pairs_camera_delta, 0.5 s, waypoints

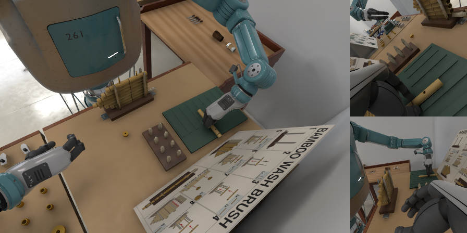R -275 64 471, -28 -28 92, 95 -20 23, 28, tips 15 26 124, 24 68 126, 6 68 125. L 122 22 673, -10 54 83, 83 -42 37, 2, tips 15 -34 124, 16 -58 125, 6 -43 72. Base. Camera 586, 9 -54 -84

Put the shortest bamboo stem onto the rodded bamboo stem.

R: position x=+0 y=+0 z=+1 thumb thumb_x=+0 thumb_y=+0 thumb_z=+0 index index_x=+0 index_y=+0 index_z=+0 middle middle_x=+0 middle_y=+0 middle_z=+0 | L: position x=-15 y=-29 z=-36 rotation rx=-0.5 ry=+3.3 rz=+5.0 grip=-2 thumb thumb_x=+1 thumb_y=-14 thumb_z=-5 index index_x=+2 index_y=+13 index_z=-5 middle middle_x=+0 middle_y=+0 middle_z=-6 | base forward=+0 left=+0 turn_left=+0.0
